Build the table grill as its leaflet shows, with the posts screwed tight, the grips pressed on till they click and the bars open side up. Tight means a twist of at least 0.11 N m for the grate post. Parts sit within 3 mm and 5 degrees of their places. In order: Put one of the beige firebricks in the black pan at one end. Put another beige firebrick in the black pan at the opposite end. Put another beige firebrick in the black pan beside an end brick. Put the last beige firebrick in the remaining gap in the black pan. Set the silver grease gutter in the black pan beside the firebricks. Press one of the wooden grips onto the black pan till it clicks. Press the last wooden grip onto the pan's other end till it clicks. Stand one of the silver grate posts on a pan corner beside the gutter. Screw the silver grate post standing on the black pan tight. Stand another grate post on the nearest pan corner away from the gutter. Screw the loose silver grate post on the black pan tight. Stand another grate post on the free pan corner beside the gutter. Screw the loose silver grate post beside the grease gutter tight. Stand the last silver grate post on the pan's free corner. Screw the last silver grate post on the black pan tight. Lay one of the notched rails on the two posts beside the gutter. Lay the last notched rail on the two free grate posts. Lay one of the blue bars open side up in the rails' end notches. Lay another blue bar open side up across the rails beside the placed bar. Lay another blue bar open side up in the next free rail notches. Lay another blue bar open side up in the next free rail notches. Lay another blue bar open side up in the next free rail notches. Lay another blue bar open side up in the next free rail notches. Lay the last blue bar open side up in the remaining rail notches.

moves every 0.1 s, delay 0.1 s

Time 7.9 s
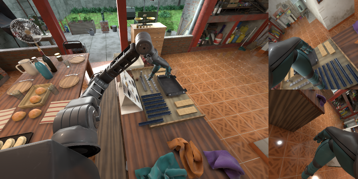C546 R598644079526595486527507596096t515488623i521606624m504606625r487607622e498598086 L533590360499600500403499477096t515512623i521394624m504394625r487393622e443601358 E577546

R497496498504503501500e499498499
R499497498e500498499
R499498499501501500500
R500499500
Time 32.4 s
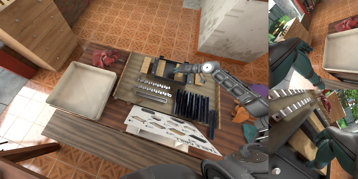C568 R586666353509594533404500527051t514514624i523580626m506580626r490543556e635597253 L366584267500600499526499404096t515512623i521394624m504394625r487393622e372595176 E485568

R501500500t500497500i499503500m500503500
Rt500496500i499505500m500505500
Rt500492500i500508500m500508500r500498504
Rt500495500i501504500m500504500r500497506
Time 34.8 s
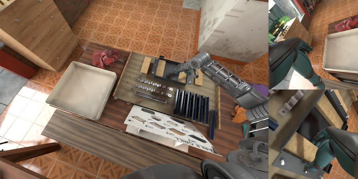C568 R592662349555583511421547539065t515507624i524587626m506587625r490540566e631597262 L366584267500600499526499404096t515512623i521394624m504394625r487393622e372595176 E485568

Re499505498
Re496514495
Re493519494
Re491521493
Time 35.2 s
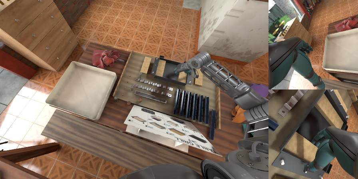C568 R592662350555583511421547539065t515507624i524587626m506587625r490540566e630600261 L367584267500600499526499404096t515512623i521394624m504394625r487393622e372595176 E485568

Rm500499501e489522493
R501501499e491518495
Re496509497
hold
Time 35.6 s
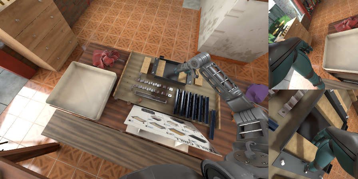C568 R592662349555583511421547539065t515507624i524587626m506587626r490540566e626609258 L366584267500600499526499404096t515512623i521394624m504394625r487393622e372595176 E485568

hold
hold
R499498501
R497493501
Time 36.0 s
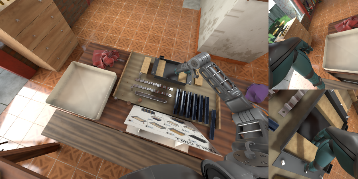C568 R592662349555583511421547539065t515507624i524587625m506587626r490540566e626609258 L366584267500600499526499404096t515512623i521394624m504394625r487393622e372595176 E485568

R498482501m499499499
R499471500
R502464500m500501500
R507463500500500501500t500496500i500504500m501505500
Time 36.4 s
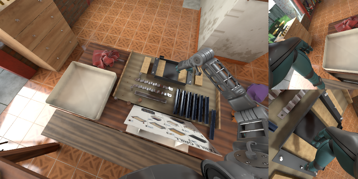C568 R591653350555583511421547539064t515507624i524587626m506586625r490540566e626607259 L366584267500600499526499404096t515512623i521394624m504394625r487393622e372595176 E485568

R518472500500498507500
R530483500501496513500
R539492499502496515500m500501500
R543497500502496516500e511496479
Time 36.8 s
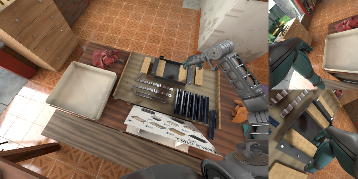C568 R600643350544589514414536537072t515503625i524591626m507590625r490540566e632600256 L366584267500600499526499404096t515512623i521394624m504394625r487393622e372595176 E485568

R545499501502496517500e504505484
R545500500502496517500
R543503499502495516500
R538507500502495515500
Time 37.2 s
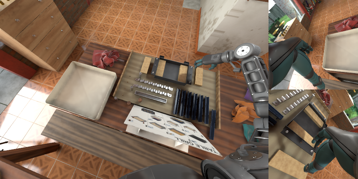C568 R621643350515597519405509530072t515503624i524591626m507591625r490540566e635602249 L367584267500600499526499404096t515512623i521394624m504394625r487393622e372595176 E485568

R526518500501497510500
R515528501
R506535500
R502536500
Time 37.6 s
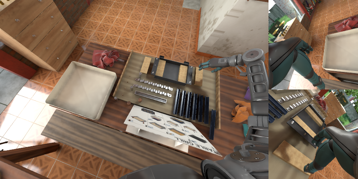C568 R629654351506598520404500528072t515503624i524591626m507591625r490540566e632605251 L366584267500600499526499404096t515512623i521394624m504394625r487393622e372595176 E485568

R500533500
R500526500500500500500
R500515500
hold
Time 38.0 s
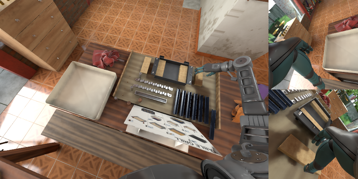C568 R629665350506598520404500528072t515503624i524591626m507591625r490540566e629609252 L366584267500600499526499404096t515512623i521394624m504394625r487393622e372595176 E485568

hold
hold
R500508500
R500516500
R499519500
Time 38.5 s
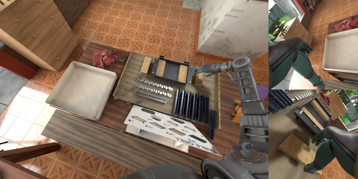C568 R629667351506598520404500528072t515503624i524591626m507591625r490540566e628610253 L367584267500600499526499404096t515512623i521394624m504394625r487393622e372595176 E485568

R500516500
R500509500
hold
hold
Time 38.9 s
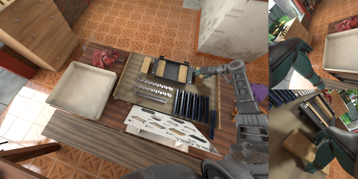C568 R629673351506598520404500528072t515503624i524591626m507591625r490540566e626612254 L366584267500600499526499404096t515512623i521394624m504394625r487393622e372595176 E485568

R500500500t500506500i500495500m500494500
Rt500512500i500489500m500488500
Rt500511500i500489500m500488500
Rt500510500i500489500m500490500
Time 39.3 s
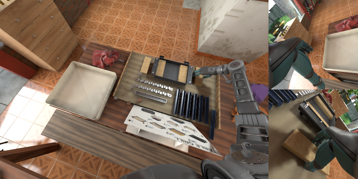C568 R629673351506598520404500528056t515511625i524583626m507582625r490540566e626612254 L366584267500600499526499404096t515512623i521394624m504394625r487393622e372595176 E485568

Rt500502500i500499500m500498500
Rt501514498i499495499m500494498r500501498
Rt501526495i499490498m499489497r500500497
Rt502528494i499487498m499487496r500500497
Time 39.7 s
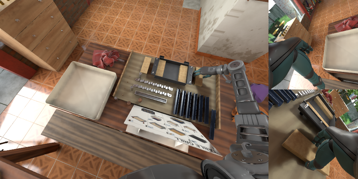C568 R629673351506598520404500528052t515514624i524581625m507581625r490541564e626612254 L366584267500600499526499404096t515512623i521394624m504394625r487393622e372595176 E485568

R500497500t502529494i499483498m499483496r500500497
R500484500r500500497
R500468501r500500497
R498457502t502530493r500500497
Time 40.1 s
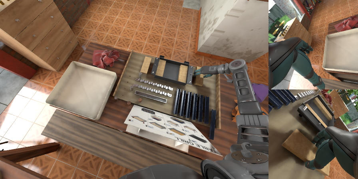C568 R629669350506598520404500528051t515514625i524580625m506580625r490540561e627611253 L366583267500600499526499404096t515512623i521394624m504394625r487393622e372595176 E485568

R493455502
R480460503r500501498e509488496
R468468505500501500500
R456481506
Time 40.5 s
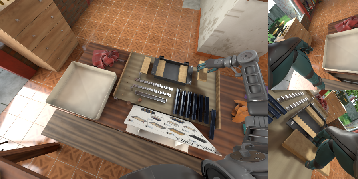C568 R622651351506598520404500528051t515514625i524580626m506580625r490541558e631606251 L366584267500600499526499404096t515512623i521394624m504394625r487393622e372595176 E485568

R449492507t501530493r500501499
R446497507
R446498508
R446500508m500485496r500501499
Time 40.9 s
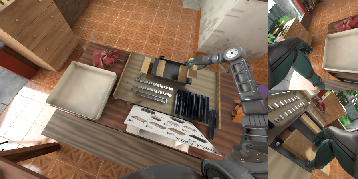C568 R600648354507598520404501529051t515514625i524580626m506580625r490542557e630608252 L366584267500600499526499404096t515512623i521394624m504394625r487393622e372595176 E485568

R447501507
R453505506
R461510505
R474516503
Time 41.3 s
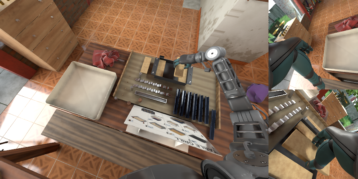C568 R578650356506598520404500529051t515514625i524580626m507580625r490543556e624612258 L366584267500600499526499404096t515512623i521394624m504394625r487393622e372595176 E485568

R487519502500500500500
R496512501
R499503501
hold
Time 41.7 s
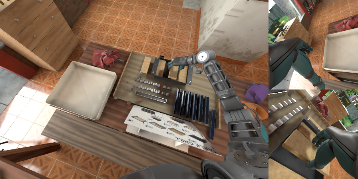C568 R573656357506598520404501529051t515514625i524580626m507580625r490543556e620616259 L366584267500600499526499404096t515512623i521394624m504394625r487393622e372595176 E485568

hold
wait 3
R501498500
hold
hold
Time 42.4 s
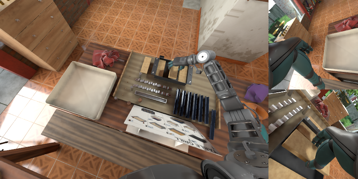C568 R573656357506598520404500529051t515514625i524580626m507580625r490543556e620616259 L366584267500600499526499404096t515512623i521394624m504394625r487393622e372595176 E485568

hold
R500501501
R499504501
R499508500
R500511500
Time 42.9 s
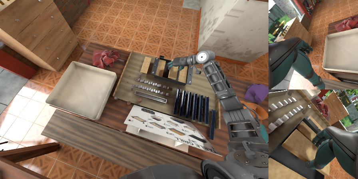C568 R573658357506598520404500529051t515514625i524580626m507580625r490543556e619616259 L366584267500600499526499404096t515512623i521394624m504394625r487393622e372595176 E485568

R500513500
R500514500
R500513500
R500512500t501523496i499489499m499488498
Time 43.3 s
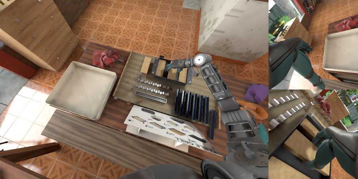C568 R573665357506598520404500529051t515514625i524580626m507580625r490543556e618618258 L366584267500600499526499404096t515512623i521394624m504394625r487393622e372595176 E485568

R500507500t500508499i500496499m500496499
R500502500t500499500i500501500m500501500
Rt500497500i500503500m500503500
Rt500496500i500505500m500505500
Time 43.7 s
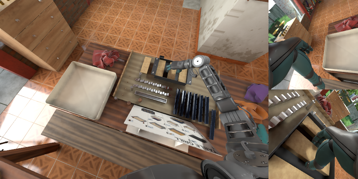C568 R573667357506598520404500529054t515512625i524581625m507581625r490543556e617619258 L366584267500600499526499404096t515512623i521394624m504394625r487393622e372595176 E485568

Rt500493500i500507500m500508500r500498504
Rt500495500i500504500m500504500r500497506
Rt500498500r500497507
Rr500499506
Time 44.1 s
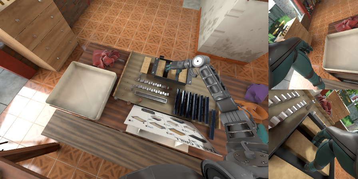C568 R573667357506598520404500529067t515506625i524587626m507588625r490540561e617619258 L366584267500600499526499404096t515512623i521394624m504394625r487393622e372595176 E485568

R499499500499501496500t500501500
R498497500497502492500
R497496501495503489500
R497495501495503487500r500500501
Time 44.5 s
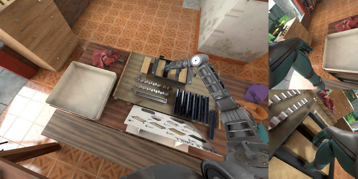C568 R573666357514598517405509530066t515506625i524587626m507587625r490540565e617618260 L366584267500600499526499404096t515512623i521394624m504394625r487393622e372595176 E485568

R498495500496503488500
R501497499497502491500
R507498497498501495500
R513499496
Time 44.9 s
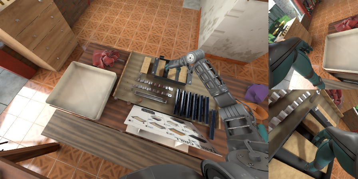C568 R573664357530595511409525533066t515506625i524587626m507587625r490540566e616616265 L366584267500600499526499404096t515512623i521394624m504394625r487393622e372595176 E485568

R515500495
R514500495i499498500m500498500
R508500497
Rm499498500
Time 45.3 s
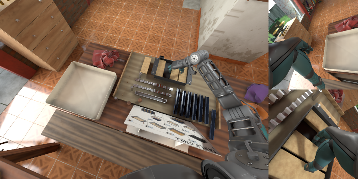C568 R579664355531595510409526533066t515506625i524588625m507588625r490540566e619614262 L366584267500600499526499404096t515512623i521394624m504394625r487393622e372595176 E485568

hold
hold
R499497501
R498493501
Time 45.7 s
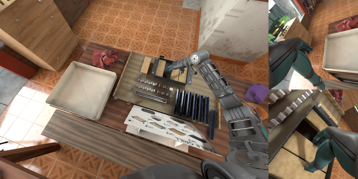C568 R579664355531595510409526533065t515506625i523587625m506587625r490540566e619614262 L366584267500600499526499404096t515512623i521394624m504394625r487393622e372595176 E485568

R498481501
R499469500m501500500
R500460500
R500455501
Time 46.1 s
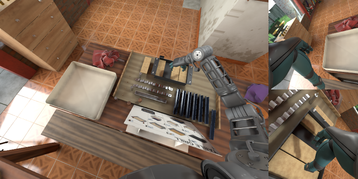C568 R578652355531595511409526533065t515506625i523586625m506586625r490540566e621610264 L366584267500600499526499404096t515512623i521394624m504394625r487393622e372595176 E485568

R500454500
R500454500
R500455500
R499454500
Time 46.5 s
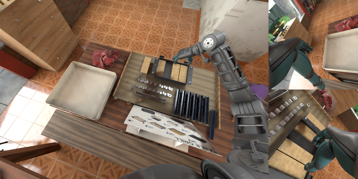C568 R578631355531595511409526533065t515506625i523586625m507586625r490540566e622604268 L366584267500600499526499404096t515512623i521394624m504394625r487393622e372595176 E485568

R498455501
R494457503500500501500t500499500i500501500m500502500
R479469508500500503500
R463482515500499505500
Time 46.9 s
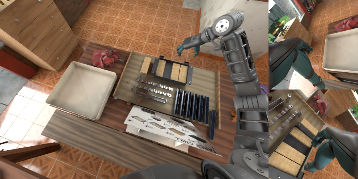C568 R574614357529595511409524533066t515506625i523587625m507588625r490540566e619600275 L367584267500600499526499404096t515512623i521394624m504394625r487393622e372595176 E485568

R454492518500498506500
R451497520501499507500
R450500520501499507500
R450500520501499507500
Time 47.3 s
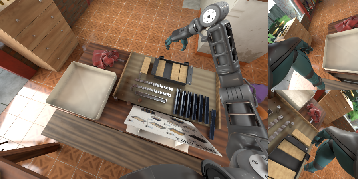C568 R555612364520597512406516531067t515506625i523587625m507588625r490540566e608601283 L367584267500600499526499404096t515512623i521394624m504394625r487393622e372595176 E485568

R450500520501499507500
R450501520501499507500
R452503520501499507500
R456508518501498507500
